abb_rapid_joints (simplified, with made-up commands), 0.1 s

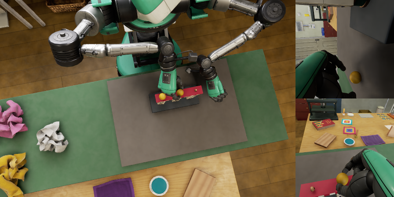R joints 145 28 -99 120 -102 79 -45, 488 40 1028, 25 45 -86, 87 -49 0, 13, tips 15 27 124, 15 66 125, 7 45 63, -10 43 56, -22 42 51. L joints 114 64 -111 136 -154 91 -135, 507 277 844, 21 70 -68, -96 28 -2, 34, tips 15 -12 124, 15 -80 125, 6 -43 74, -10 -42 64, -22 -40 58. Torso joints 141. Base. Camera 602 -119 1865, -13 3 -99, 19 98 0
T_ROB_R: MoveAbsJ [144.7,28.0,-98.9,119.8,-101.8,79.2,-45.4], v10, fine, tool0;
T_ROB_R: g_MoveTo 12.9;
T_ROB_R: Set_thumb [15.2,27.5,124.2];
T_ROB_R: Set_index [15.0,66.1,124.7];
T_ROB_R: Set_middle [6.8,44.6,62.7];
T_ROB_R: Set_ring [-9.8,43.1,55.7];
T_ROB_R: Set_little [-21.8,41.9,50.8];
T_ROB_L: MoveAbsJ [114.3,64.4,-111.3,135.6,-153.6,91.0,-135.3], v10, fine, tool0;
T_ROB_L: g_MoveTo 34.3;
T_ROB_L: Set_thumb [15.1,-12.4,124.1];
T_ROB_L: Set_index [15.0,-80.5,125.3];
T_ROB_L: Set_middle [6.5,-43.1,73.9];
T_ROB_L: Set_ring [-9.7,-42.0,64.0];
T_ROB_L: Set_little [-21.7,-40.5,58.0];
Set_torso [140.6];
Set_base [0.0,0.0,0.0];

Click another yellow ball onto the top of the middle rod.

T_ROB_R: g_MoveTo 0.0;
T_ROB_R: Set_thumb [15.5,37.0,121.8];
T_ROB_R: Set_index [16.3,56.9,122.4];
T_ROB_R: Set_ring [-9.9,43.3,55.5];
T_ROB_R: Set_little [-21.4,41.9,50.8];
T_ROB_L: MoveAbsJ [115.5,68.9,-107.4,134.8,-144.9,85.4,-135.3], v200, fine, tool0;
T_ROB_L: g_MoveTo 34.5;
T_ROB_L: Set_thumb [15.2,-12.4,124.1];
T_ROB_L: Set_index [14.9,-79.9,125.2];
T_ROB_L: Set_middle [6.5,-43.1,74.0];
T_ROB_L: Set_ring [-9.7,-41.0,64.6];
T_ROB_L: Set_little [-21.7,-39.5,58.7];
Set_base [0.0,-0.1,0.0];
